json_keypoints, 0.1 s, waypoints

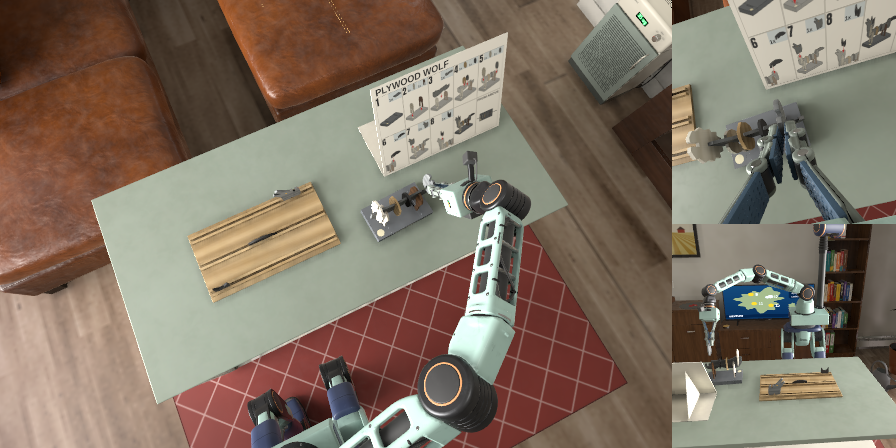R 477 -579 215, 47 1 -88, -1 -100 -1, 5. Base. Camera 270 -198 1153, 24 -11 -96, -43 -90 0
{"arm": {"points": [420.4, -579.8, 321.0, 477.3, -566.5, 215.5, 477.2, -591.3, 215.2]}, "base": [0.0, 0.0, 0.000]}

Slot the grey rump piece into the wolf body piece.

{"arm": {"points": [423.8, -600.1, 289.6, 484.5, -586.8, 186.5, 485.6, -606.8, 186.5]}, "base": [0.0, -0.6, 0.000]}
